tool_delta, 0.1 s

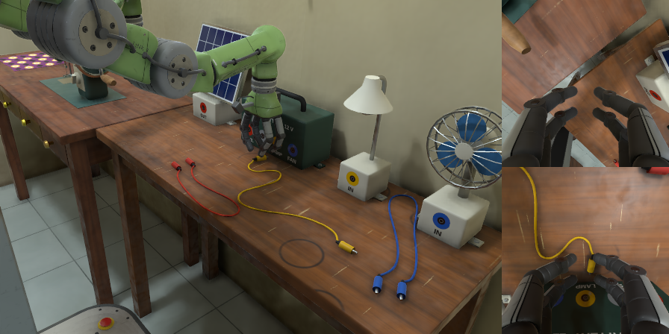R 37 472 988, 0 100 0, -66 0 75, 23, tips 19 -20 147, 18 20 147, -18 21 146, -18 -21 147. L -327 387 1284, 3 100 5, 100 -3 4, 24, tips 18 20 147, 18 -20 147, -18 -20 147, -18 20 146. Base. Camera 522, 1 47 88, 100 -2 0

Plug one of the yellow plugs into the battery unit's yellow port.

R505500501500500500499t500500500i500501500r500500501 L499499499500500500501t500500500i500500501m500500501r500500501 B500500500
